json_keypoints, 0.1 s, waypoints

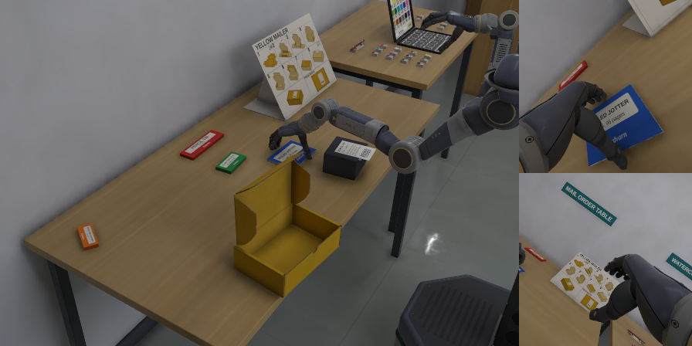R 429 -331 327, 67 22 -71, 68 22 70, 83, tips 15 -2 124, 21 96 126, 4 96 125, -12 97 122, -27 93 108. L 712 131 21, 8 1 -100, -100 5 -8, 96, tips 16 29 115, 21 -97 125, 4 -97 125, -13 -99 122, -28 -97 106. Base. Camera -72 1557 1040, 44 -70 -57, -84 -54 1
{"right": {"points": [349.2, -358.0, 412.5, 394.5, -342.8, 290.9, 464.1, -320.0, 363.4], "thumb": [14.6, -2.2, 124.2], "index": [20.6, 96.0, 125.8], "middle": [4.4, 95.7, 125.3], "ring": [-12.4, 96.5, 121.8], "little": [-26.6, 93.0, 107.7]}, "left": {"points": [702.8, 130.1, 140.4, 654.7, 133.8, 16.1, 770.2, 128.5, 25.4], "thumb": [16.3, 29.2, 115.3], "index": [21.4, -97.0, 125.5], "middle": [4.2, -96.9, 125.4], "ring": [-12.9, -98.8, 122.0], "little": [-27.5, -96.6, 106.3]}, "base": [0.0, 0.0, 0.000]}

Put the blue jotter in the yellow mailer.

{"right": {"points": [349.4, -357.3, 412.9, 394.5, -342.7, 291.3, 464.0, -319.1, 363.4], "thumb": [14.7, -2.6, 124.2], "index": [20.5, 96.1, 125.8], "middle": [4.4, 95.9, 125.3], "ring": [-12.4, 96.7, 121.8], "little": [-27.3, 96.6, 106.0]}, "left": {"points": [701.8, 129.8, 129.9, 653.7, 133.5, 5.6, 769.2, 128.2, 14.9], "thumb": [16.2, 29.1, 115.8], "index": [21.3, -97.0, 125.5], "middle": [4.1, -96.1, 125.7], "ring": [-12.8, -99.0, 121.9], "little": [-27.8, -98.1, 106.0]}, "base": [0.1, 0.3, 0.000]}
